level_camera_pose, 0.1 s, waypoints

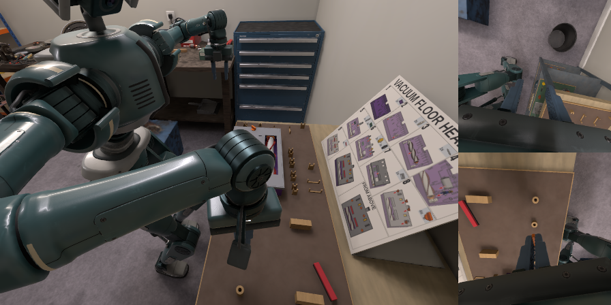R 12 385 184, 0 100 0, -99 0 -12, 4. L -51 342 889, 0 100 1, 99 0 -14, 40. Base. Camera 507, -3 66 75, 100 4 0
R503596296500600500401500488004 L487585472500600501599500486040 B500500500

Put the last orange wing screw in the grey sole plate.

R505594311500600500407500463000 L488585472500600500599500487040
